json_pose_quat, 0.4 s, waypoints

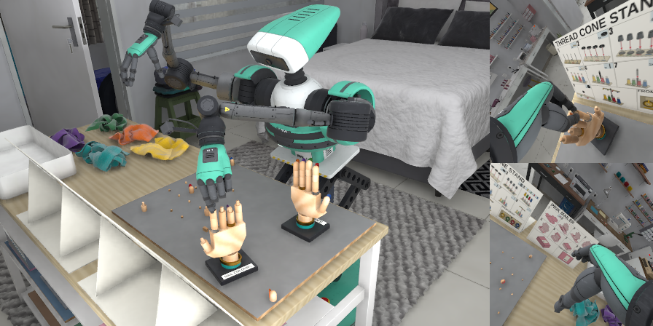R 461 -302 1193, 0 -1 -100, 100 0 0, 96, tips 15 -12 123, 21 106 124, 4 106 125, -13 107 122, -28 104 102. L 636 214 1011, -3 6 -100, -70 -72 -3, 0, tips 17 -35 124, 17 -54 126, 6 -45 63, -10 -43 56, -22 -41 51. Base. Camera 1127 875 1512, -60 -67 -44, -72 69 -6
{"right": {"position": [0.461, -0.302, 1.193], "rotation": [0.003, 0.707, 0.707, -0.002], "gripper": 0.096, "thumb": [0.015, -0.012, 0.123], "index": [0.021, 0.106, 0.124], "middle": [0.004, 0.106, 0.125], "ring": [-0.013, 0.107, 0.122], "little": [-0.028, 0.104, 0.102]}, "left": {"position": [0.636, 0.214, 1.011], "rotation": [0.024, -0.927, 0.374, 0.027], "gripper": 0.000, "thumb": [0.017, -0.035, 0.124], "index": [0.017, -0.054, 0.126], "middle": [0.006, -0.045, 0.063], "ring": [-0.010, -0.043, 0.056], "little": [-0.022, -0.041, 0.051]}, "base": [0.000, 0.000, 0.000]}

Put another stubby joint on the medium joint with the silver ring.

{"left": {"position": [0.637, 0.214, 1.011], "rotation": [0.024, -0.926, 0.375, 0.027], "gripper": 0.012, "thumb": [0.016, -0.025, 0.124], "index": [0.015, -0.067, 0.124], "middle": [0.006, -0.044, 0.067], "ring": [-0.010, -0.043, 0.058], "little": [-0.021, -0.040, 0.053]}}
